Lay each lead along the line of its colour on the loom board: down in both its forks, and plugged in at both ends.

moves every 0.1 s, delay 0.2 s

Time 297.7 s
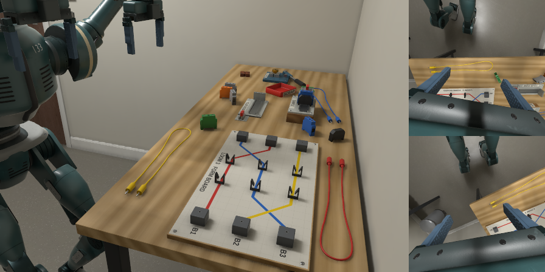C526 R419542422501600500554499584110e358502380 L457552495500600500554501584110e436509566

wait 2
L502499502500499500500
L505498504499497499500
L508498507498496499500
L510497510497494498500e495505509
L513496513496492498500e493506512
L515495515496491498500e493507513
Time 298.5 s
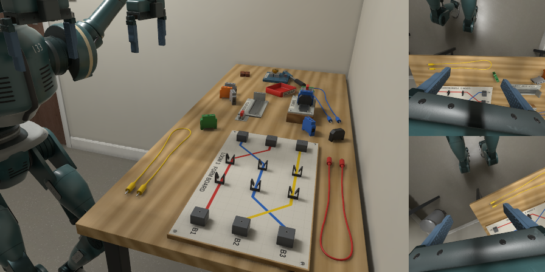C526 R419542422501600500554499584110e358503380 L460552498501600497549502587110e435511569

L517495518496490498500e494511515
L520496522495488497500e494514517
L521497525494487497500e493516518
L522499527493486498500e493518518
L523501528493485499500e494521518
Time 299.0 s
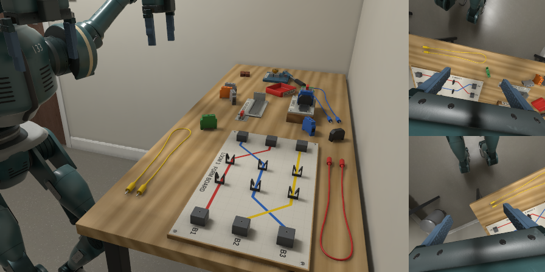C526 R419542422501600501554499584110e358502380 L470549509507599488531509595110e431517578

L523503529493485499500e496523517
L523506530493485499500e498526516
L523510530493485500500e499529515
L523515528493486502500e502530512
L523518524493486503500
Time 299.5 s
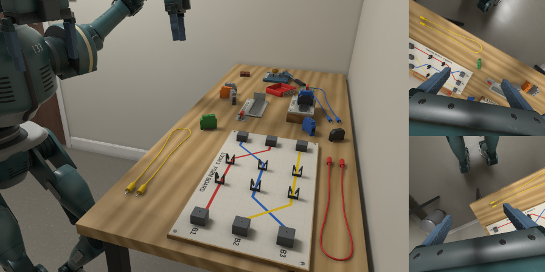C526 R419542422501600501554499584110e358502380 L481551523512597478507521598110e429528585

L524521520493487503500
L524524516494488503500e511533503
L523526510495489504500e515534499
L523527503497491505500e518530494
L523527497498492505500e520526491
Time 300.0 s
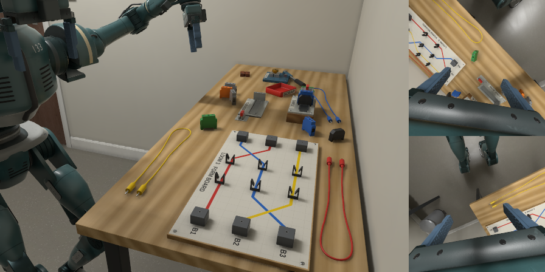C526 R419542423501600500554499584110e358502380 L495563534513594469481534592110e434548589

L523526492499493504500e522524487
Re500499500 L523522486501494503500e524520483
L523519481503495502500e526515480
L524514475505496501500e529509476
L523511472506497500500e528503474
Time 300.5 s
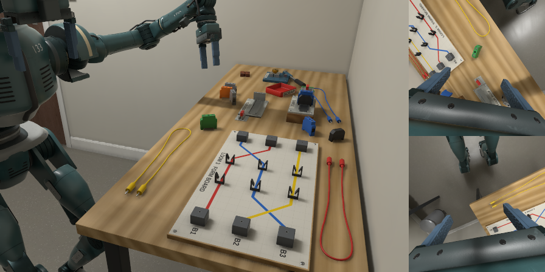C526 R419542423501600500554499584110e358502380 L507576529510595470467532589110e446560582

Re500501500 L521504473508497499500e524496474
Re500503500 L519501473509496498500e523492472
Re499502500 L517501472509494498500e521489472
L515503473509491499500e518487472
L512504476509489500500e515484474
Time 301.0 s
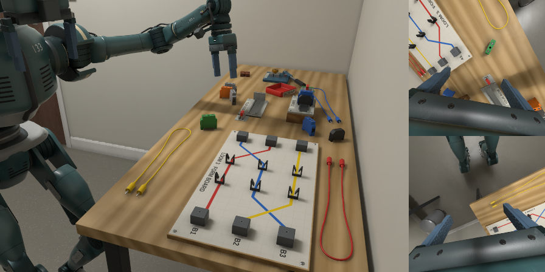C526 R419542422501600500554499584110e358502380 L517579515513598483462521590110e457559570

L510504480509488500500e512483476
L510503484509488499500e510482477
L510500487509488497500e508480478
L510496491509488495500e506480480
L510493494509488494500e504480481
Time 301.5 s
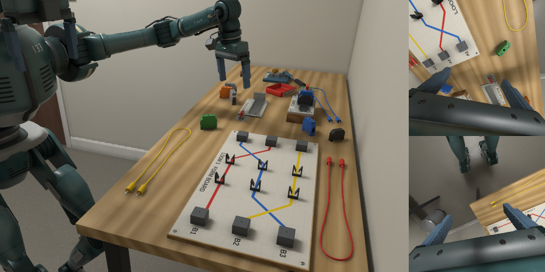C526 R419542422501600500554499584110e358502380 L524580504516599505442505581110e466548554

L510491497509488494500e503480481
L510489499508488493500e501482484
L509488501507489492500e500483487
L509487503506490492500e499484489
L508487504506491493500e498484489
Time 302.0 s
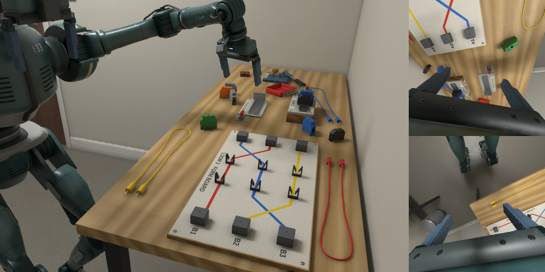C526 R419542422501600500554499584110e358502380 L529575503525594524426502567110e467538545

L507488503505492494500e498487490
L506489503504493494500e498490492
L504490504503495495500e498491495
L503492503503496496500e498493496
L502494502502497497500e499495497
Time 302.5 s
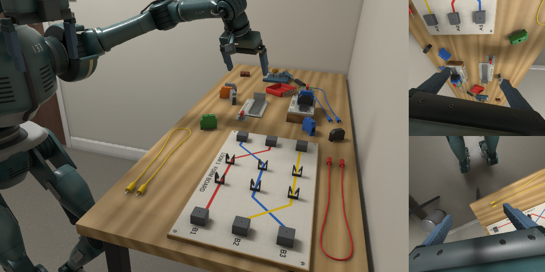C526 R419542422501600500554499584110e358503380 L533569505530588536418505557110e466533541

L502497501
hold
L500500500500500500500
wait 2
R503501499500505500460 L500500500500500500460
R506503497501512499460 L500501500500500500460
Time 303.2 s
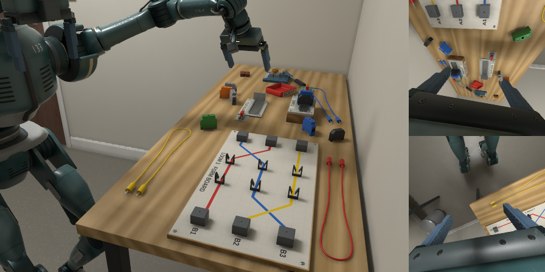C526 R419542422501600500554499584110e358503380 L533567506532586539416507554110e466531539

R510506495502521498460 L500502500500500500460
R514508493503528498460e499498502 L500503500500500500460
R517509493504533498460e500497503 L500503500500500500460
R518510493504535498460e501497503 L500503501500500500466
R518510492504536499460e502498503 L500503500
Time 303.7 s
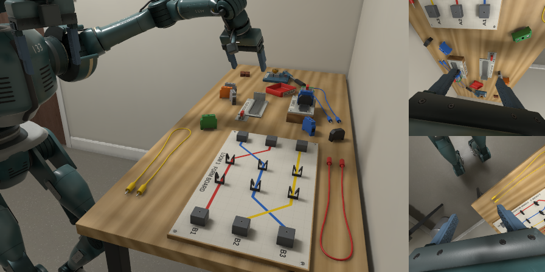C526 R424545420503600503580495560076e358502381 L533568506532586539416507554077e466531539

R518510492505536499460e503499504 L500504500
R518510492505536499468e503499504 L500504500
R517510492505535500500e503499504 L500504500
R517510492506535500500e504499504 L500503500
R518510492507536500500e505499504 L500503500
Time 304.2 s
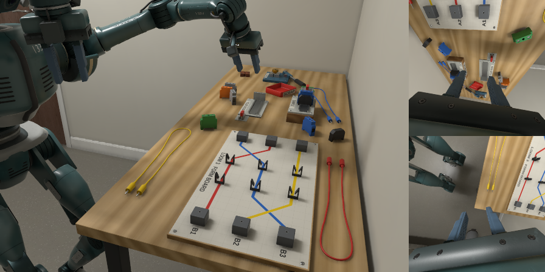C526 R433550416508599508600492504036e360501383 L533569506532586539416507554048e466531540

R518510492507536501500e506499504 L500503500
R518510492507535501500e507500504 L500504500
R518510492507535502500e508501505 L500504500
R518510491508535502500 L500504500
R518510492508535502500e509507497 L500503500
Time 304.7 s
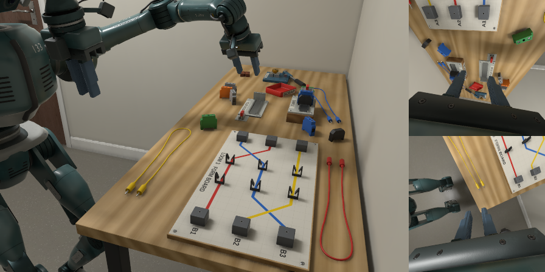C526 R442555412513598514581497442022e363501385 L533571506532586539416507554048e466532540

R518510492508535502500e510509495 L500503500
R518509492509535503500e511511494 L500503500
R518510492510535504500e511510497 L500503500
R518510492510535504500e511510497 L501503500
R518510492510535504500e510511496 L500503500
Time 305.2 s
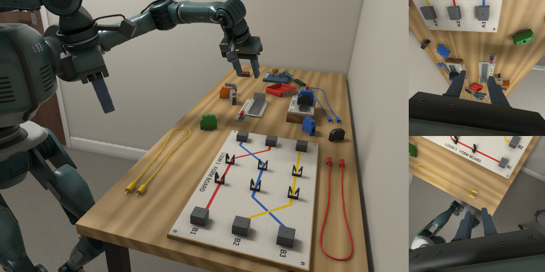C526 R453561407519596519524514404022e369506384 L533573506532587539416507554048e466533541

R518509493510534504500e510513494 L500503500
R517510492511534505500e511513495 L500504500
R518510492511534505500e511511498 L500504500
R518510492511534505500e511513497 L500504500
R518509492512534506500 L500503500
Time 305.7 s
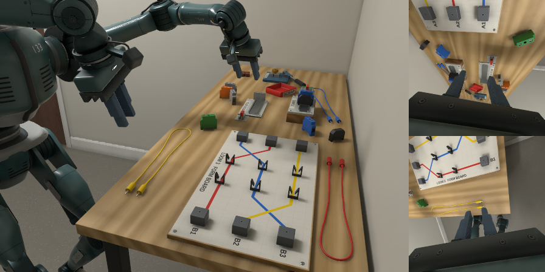C526 R462566403525594524461532414022e375512382 L533575506532587539416507554048e467534541

R518510492513533506500e512514498 L500503500
R518510492513533507500e512514498 L500503500
R518510492513533507500e512513500 L500504500
R518509493513533507500e512514501 L500504500
R518509492514532508500e512517501 L500504501
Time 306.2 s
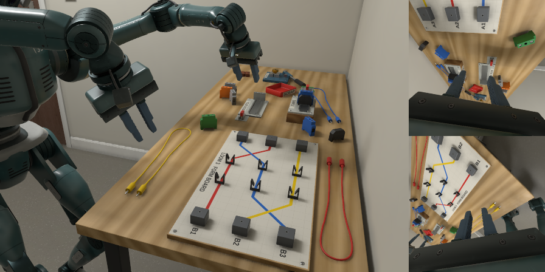C526 R472571399530591529416539462022e382519381 L533577506532587538416507554048e467534541

R518509492515532508500e513516502 L500503500
R518510492514532508500 L500503500
R517510492514531508500 L500503500
R516508493513528508500e512519502 L500503500
R512506495510521506500e509515501 L500502500
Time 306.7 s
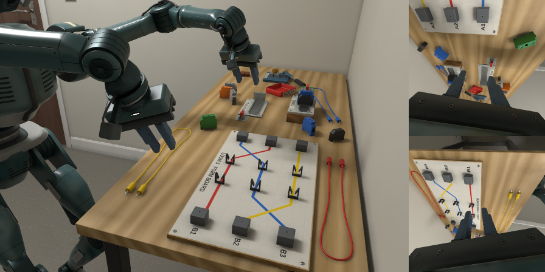C526 R482576394535588533407527525022e389528383 L533579506532587539416507554048e467535541

R508505496507514504500 L500501500
R504502499504507502500
hold
hold
hold
